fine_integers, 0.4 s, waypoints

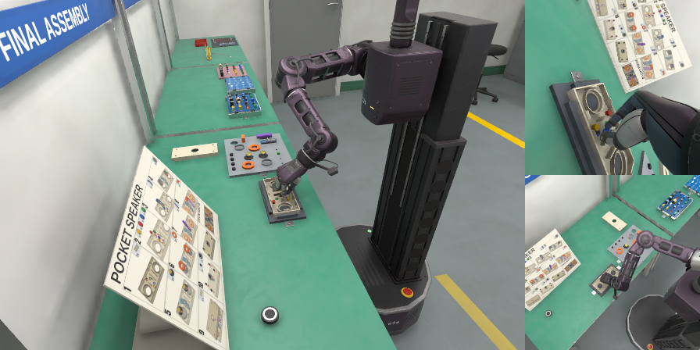R 436 157 27, 19 -26 -95, 92 38 8, 2, tips 13 26 105, 14 44 106, 6 37 59, -8 35 52, -18 33 47. Base. Camera 590 924 624, -10 -82 -56, -99 15 -5
43581,15724,2664,15890,23454,-1563,206,1281,2570,10475,1409,4403,10573,552,3670,5867,-804,3450,5202,-1779,3319,4688,0,0,0

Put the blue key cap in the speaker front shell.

43501,15689,1803,15884,23452,-1553,0,1326,3193,10321,1441,4154,10443,550,3670,5857,-811,3413,5245,-1778,3316,4726,0,3,0
